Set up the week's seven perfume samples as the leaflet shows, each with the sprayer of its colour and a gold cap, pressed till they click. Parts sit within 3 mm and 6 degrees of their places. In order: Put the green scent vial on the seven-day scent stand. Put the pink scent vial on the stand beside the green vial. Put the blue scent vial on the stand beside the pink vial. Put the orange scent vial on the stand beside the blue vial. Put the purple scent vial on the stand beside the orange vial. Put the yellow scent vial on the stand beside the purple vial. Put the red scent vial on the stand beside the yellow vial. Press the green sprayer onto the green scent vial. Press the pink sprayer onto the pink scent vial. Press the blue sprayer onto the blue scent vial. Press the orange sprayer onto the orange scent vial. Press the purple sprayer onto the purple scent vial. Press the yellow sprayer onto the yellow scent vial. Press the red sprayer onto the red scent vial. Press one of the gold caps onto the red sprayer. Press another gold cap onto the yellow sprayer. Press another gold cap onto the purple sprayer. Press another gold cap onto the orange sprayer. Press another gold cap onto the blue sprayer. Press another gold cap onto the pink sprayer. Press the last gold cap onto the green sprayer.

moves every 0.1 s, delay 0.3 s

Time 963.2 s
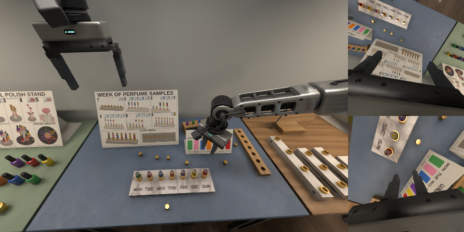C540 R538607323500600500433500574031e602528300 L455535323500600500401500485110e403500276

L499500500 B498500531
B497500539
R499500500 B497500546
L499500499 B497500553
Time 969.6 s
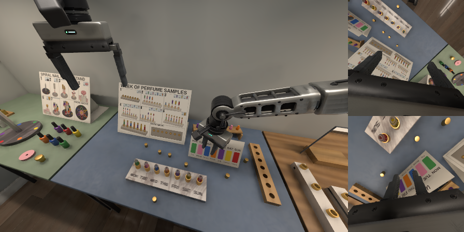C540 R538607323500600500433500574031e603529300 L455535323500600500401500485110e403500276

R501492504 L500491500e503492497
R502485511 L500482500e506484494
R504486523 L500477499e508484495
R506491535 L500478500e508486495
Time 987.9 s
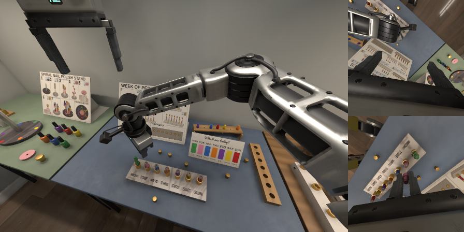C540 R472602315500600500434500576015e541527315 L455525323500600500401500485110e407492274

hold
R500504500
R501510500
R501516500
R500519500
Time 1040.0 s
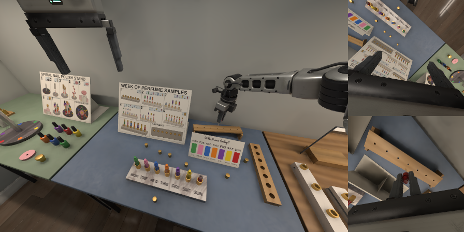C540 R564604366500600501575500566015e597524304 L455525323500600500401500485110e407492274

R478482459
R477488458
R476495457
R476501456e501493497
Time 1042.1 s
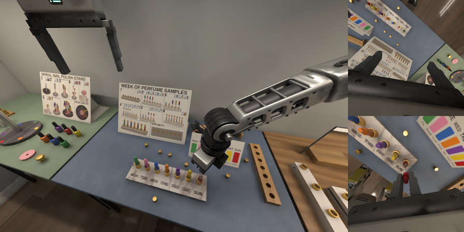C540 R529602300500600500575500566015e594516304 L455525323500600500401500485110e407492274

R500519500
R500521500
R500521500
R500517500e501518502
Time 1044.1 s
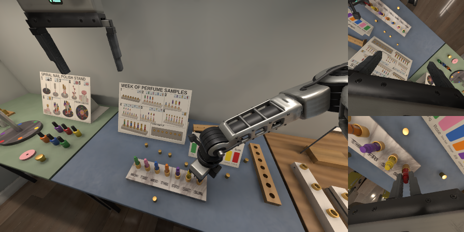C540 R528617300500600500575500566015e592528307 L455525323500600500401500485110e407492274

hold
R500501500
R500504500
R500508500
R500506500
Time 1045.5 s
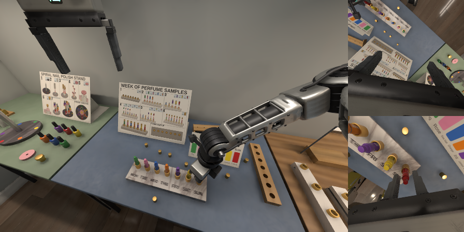C540 R529618300500600500575500566032e592529307 L455525323500600500401500485110e407492274

R508470502500499500500e514480489
R520475505500497500500e526483481
R535488509500496500500e538499471
R545502512499496499500e546513464
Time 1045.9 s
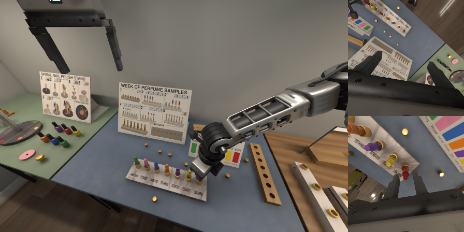C540 R529610300500600500575500566032e596523304 L455525323500600500401500485110e407492274

R548510512499496500500e541520460
R547513513500496500500e536519459
R546514513500496499500e529515462
R546515514500497499500e523514465
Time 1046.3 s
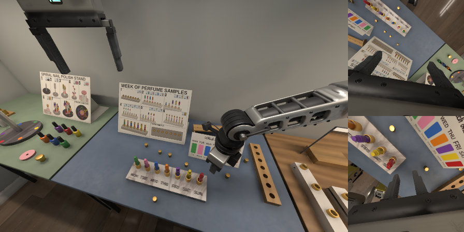C540 R545607304500600500571500570032e614526289 L455525323500600500401500485110e407492274

R546514514500497499500
R546514512501496500500
R546514511501496500500
R544515513500497499500
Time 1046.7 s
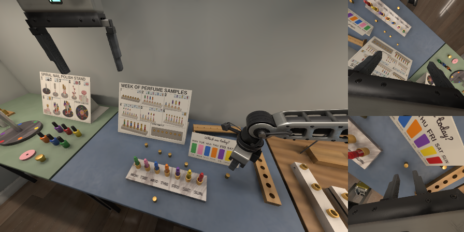C540 R566613310500600499568501574032e624532273 L455525323500600500401500485110e407492274

R540516517
R529517522500502500500
R513517524500505500500
R502517521501505500500
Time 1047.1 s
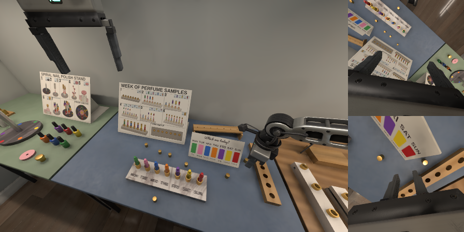C540 R586619316500600500564500577032e627534265 L455525323500600500401500485110e407492274

R498516513501504500500
R498511505
R499505501
hold
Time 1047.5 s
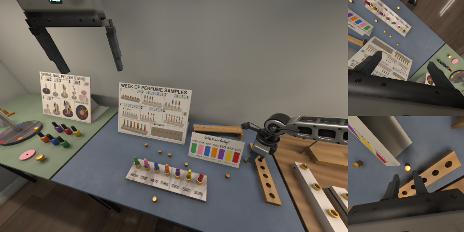C540 R591627325500600500569500573032e624535273 L455525323500600500401500485110e407492274

hold
R501507500
R502514500
R501515500
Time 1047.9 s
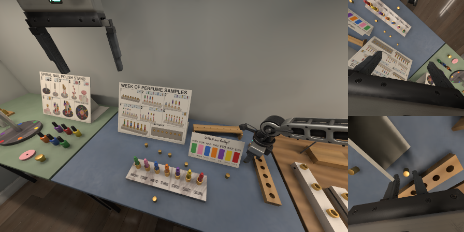C540 R591629326500600500569500572032e624535274 L455525323500600500401500485110e407492274

R500512500
R500507500
R500504500
hold
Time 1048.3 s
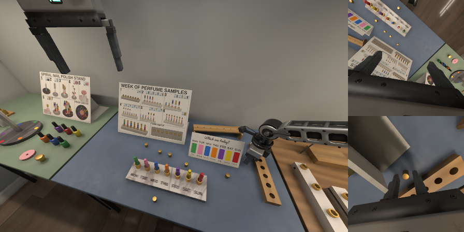C540 R591634325500600500569500572032e622537276 L455525323500600500401500485110e407492274

hold
hold
R500500500500500500468
hold
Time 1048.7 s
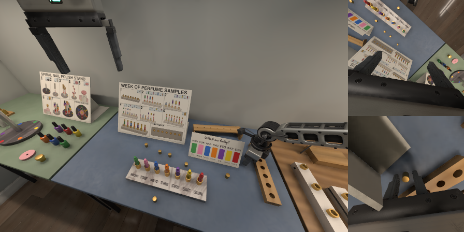C540 R591636326500600500569500572032e622537277 L455525323500600500401500485110e407492274

hold
hold
R500492500
R500479500
R501471496500499500500
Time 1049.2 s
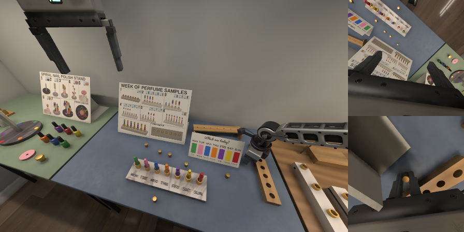C540 R591636326500600500569500572015e622537277 L455525323500600500401500485110e407492274

R504471487499498500500
R496475480
R479479476500500500500
R464482478500502499500
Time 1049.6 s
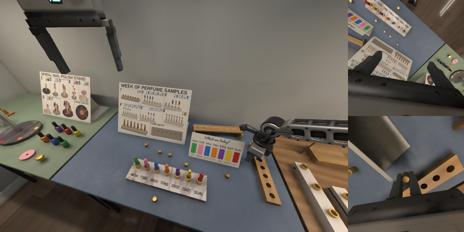C540 R592627324500600500568500573015e626535269 L455525323500600500401500485110e407492274

R456485483499504500500
R452486487499505500500
R452486488500505500500
R452487487500504500500e486496531
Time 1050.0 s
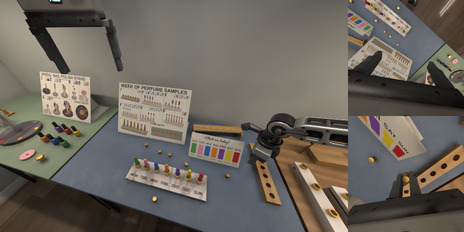C540 R581618315500600500569499572015e626534268 L455525323500600500401500485110e407492274

R452487486500504501500e481495534
R453486485500504501500e476494535
R453486485499505500500
R454487486499505500500
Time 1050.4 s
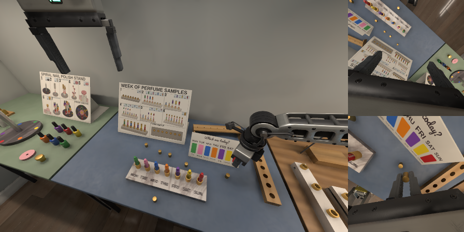C540 R560612309501600500574499567015e620533281 L455525323500600500401500485110e407492274

R456488487500504501500
R463492489500504501500
R473498491
R484502495500501500500
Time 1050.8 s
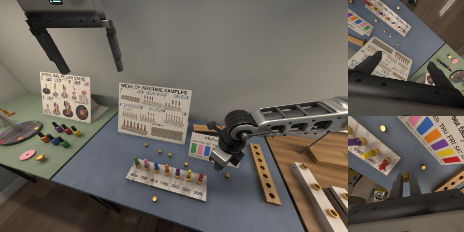C540 R539606303501600500579500562015e606531297 L455525323500600500401500485110e407492274

R493503499500501500500e491498506
R499503500
hold
hold
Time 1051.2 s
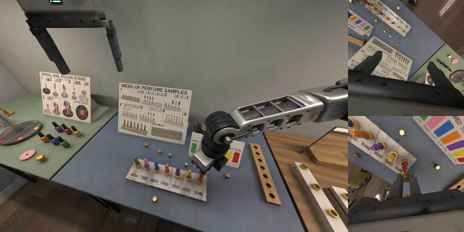C540 R529605300500600500581500559015e598532304 L455525323500600500401500485110e407492274

hold
R500506500
R500512499
R500514499
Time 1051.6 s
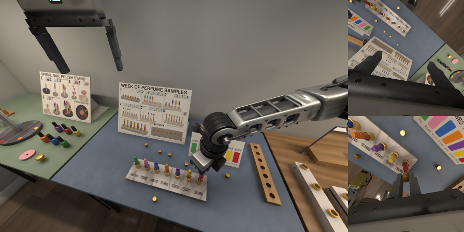C540 R529605300500600500581500559015e598531304 L455525323500600500401500485110e407492274

R500513500
R500512500
R500512500
R500511500
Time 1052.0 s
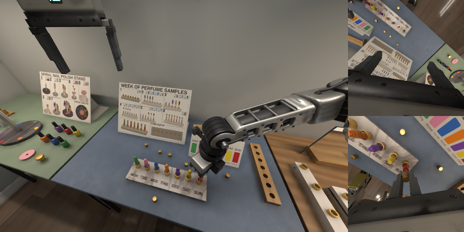C540 R529610300500600500581500559015e597534304 L455525323500600500401500485110e407492274

R500509500
hold
R501506499
R501500499
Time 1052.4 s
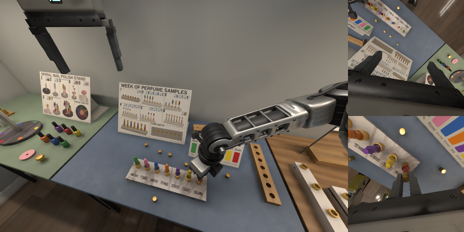C540 R528614300500600500581500559015e597536305 L455525323500600500401500485110e407492274

R501494499
R501493500
hold
R500498500
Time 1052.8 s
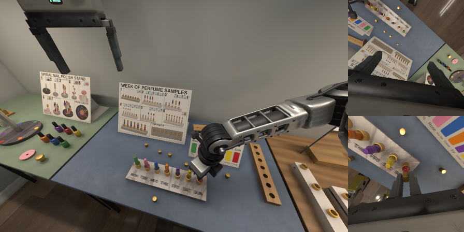C540 R529613300500600500581500559015e597536304 L455525323500600500401500485110e407492274

hold
hold
R500505500
R500509500
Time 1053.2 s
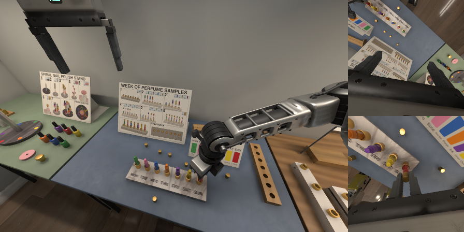C540 R529612300500600500581500559015e597535304 L455525323500600500401500485110e407492274

hold
R500502499
hold
hold
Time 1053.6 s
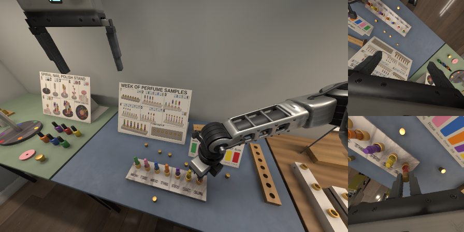C540 R528614300500600500581500559015e597536304 L455525323500600500401500485110e407492274

R501502500500500500517
hold
hold
hold
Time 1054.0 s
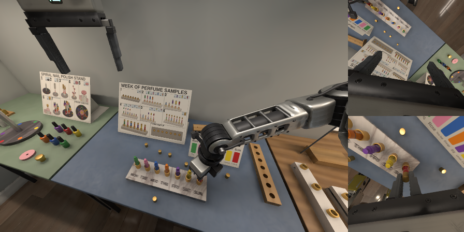C540 R529614300500600500581500559021e597537304 L455525323500600500401500485110e407492274

R499498500
R500490500
R501480500
R505474502e508483495 Le500500501
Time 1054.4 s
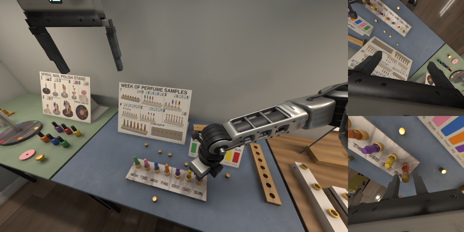C540 R529614300500600500581500559032e597537304 L455525323500600500401500485110e407492274

R512475505500499500500
R526489508
R539507510499499500500
R541523509
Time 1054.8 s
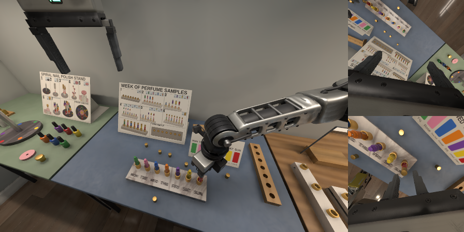C540 R531604301500600500580500559032e601531301 L455525323500600500401500485110e407492274

R537531507
R533533507501501500500
R531533507
R527529506
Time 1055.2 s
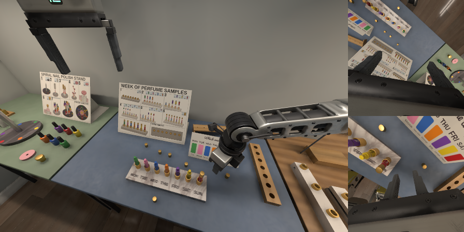C540 R548612304500600499580501560032e614534288 L455525323500600500401500485110e407492274

R521524505e505503492
R513520504
R508515503
R504508500
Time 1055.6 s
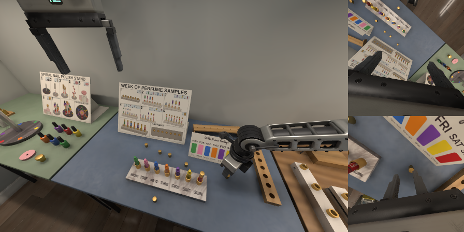C540 R560625307500600500580500559032e619537282 L455525323500600500401500485110e407492274

hold
hold
hold
hold
